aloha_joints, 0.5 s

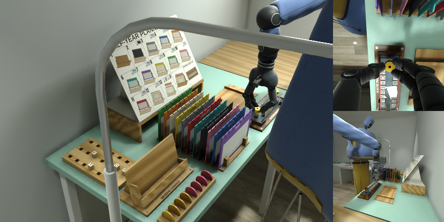R joints 87 47 -111 128 -72 -15 150, 539 -224 76, 0 1 -100, 95 32 0, 14, tips 0 -19 175, 15 18 177, -15 18 177. Torso joints 813. Base. Camera -278 716 856, 71 -44 -56, -53 -85 0
[1.526, 0.824, -1.938, 2.231, -1.264, -0.267, 2.613, 0.09, 0.000, -0.019, 0.175, 0.015, 0.018, 0.177, -0.015, 0.018, 0.177, 0.813, 0.000, 0.000, 0.000]

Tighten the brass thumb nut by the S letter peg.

[1.517, 0.823, -1.927, 2.229, -1.270, -0.268, 2.921, 0.12, 0.000, -0.021, 0.175, 0.015, 0.020, 0.177, -0.015, 0.020, 0.177, 0.814, 0.000, 0.000, 0.000]
